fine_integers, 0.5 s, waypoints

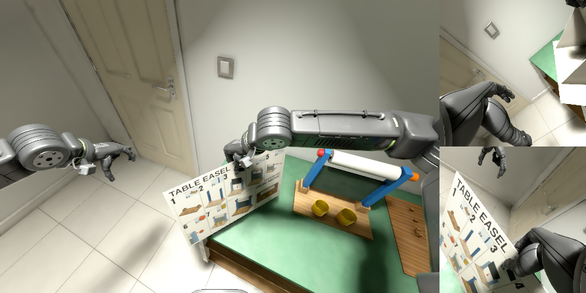R 442 -43 334, -9 -6 -99, 71 69 -11, 0, tips 14 33 104, 17 45 106, 4 42 106, -10 38 102, -23 39 91. L 444 299 331, 0 0 -100, -94 34 0, 68, tips 13 1 105, 20 -80 106, 5 -80 105, -9 -34 55, -18 -33 50. Base. Head 0 45. Camera 135 1 732, 71 0 -71, 0 -100 0
44234,-4330,33399,-11975,-28325,1449,0,1397,3331,10358,1714,4520,10629,355,4152,10595,-1001,3848,10239,-2266,3889,9118,44408,29943,33071,-18034,25714,-26,6845,1284,119,10461,1957,-8004,10578,536,-7968,10542,-864,-3396,5534,-1822,-3291,4996,0,0,0,6,7845

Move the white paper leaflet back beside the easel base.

40090,-2749,33555,-14139,-27064,1404,0,1310,5232,9458,1680,3865,10417,375,3660,10281,-1025,3717,10181,-2249,3879,9113,44409,29969,33064,-18035,25713,-18,6858,1289,117,10464,1962,-8008,10576,531,-8014,10543,-871,-3402,5490,-1759,-3319,4947,-12,-12,-1,-14,7849
